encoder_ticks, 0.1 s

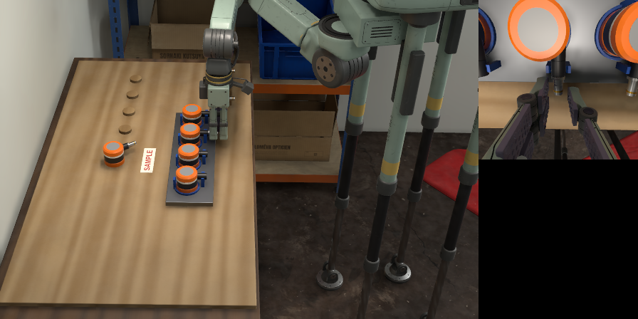R joints 60 107 -77 133 -68 88 -95, 553 60 860, 0 1 -100, -18 -98 0, 23. Torso joints 575. Base. Camera 808 1553 1932, -16 -78 -61, -98 19 2
2733,3264,1177,3562,1269,3046,964,23,575,0,0,2048

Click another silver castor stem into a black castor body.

2736,3266,1184,3561,1275,3049,962,23,575,0,0,2048
